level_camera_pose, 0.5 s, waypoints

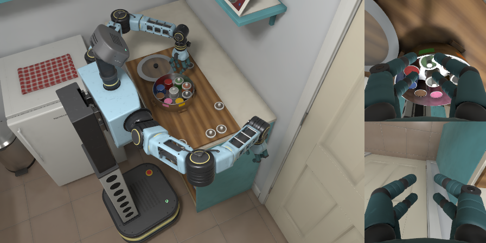R 267 1186 674, 10 99 6, -53 0 85, 26, tips 19 -21 131, 19 21 131, -19 21 131, -19 -21 131. L -56 1213 1222, -6 99 -9, 83 0 -55, 25, tips 18 21 131, 19 -21 131, -19 -20 131, -19 20 131. Base. Camera 1337, -3 81 58, 100 4 0
R567797419510599506447500585026t500500500i500500500m500500500r500500500 L486803556494599491583500445025t500500500i500500500m500500500r500500500 B500500500

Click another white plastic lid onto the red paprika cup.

R567797419509599506447500585026t500500499i500500499m500500499r500500499 L498810582497599489597500475026t500501500m500499500r500501500
